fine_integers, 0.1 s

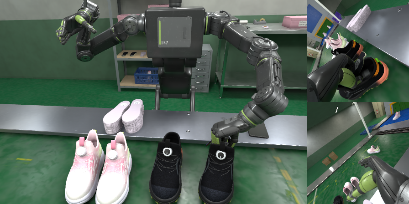R 395 -347 395, 72 56 -41, 60 -80 -5, 96, tips 15 -12 123, 21 106 124, 4 106 125, -13 107 122, -28 104 102. L 602 178 52, 14 -4 -99, 19 98 -1, 1, tips 16 -35 123, 16 -57 124, 7 -45 62, -10 -43 56, -22 -42 51. Camera 1147 39 513, -88 -13 -46, -13 99 -3
39542,-34688,39472,-22466,-7077,-14359,9600,1494,-1202,12307,2111,10563,12425,394,10632,12533,-1255,10667,12163,-2815,10435,10224,60157,17813,5173,2885,29847,-364,125,1615,-3497,12318,1617,-5710,12393,678,-4533,6239,-969,-4309,5597,-2177,-4178,5065

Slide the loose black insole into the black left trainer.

39509,-34626,39506,-22472,-7089,-14375,9600,1492,-1200,12307,2112,10562,12425,393,10631,12533,-1256,10666,12164,-2816,10434,10224,60806,17773,5104,2777,28618,-558,0,1624,-4721,11890,1798,-4683,12021,668,-4508,6248,-1015,-4273,5637,-2149,-4180,5059
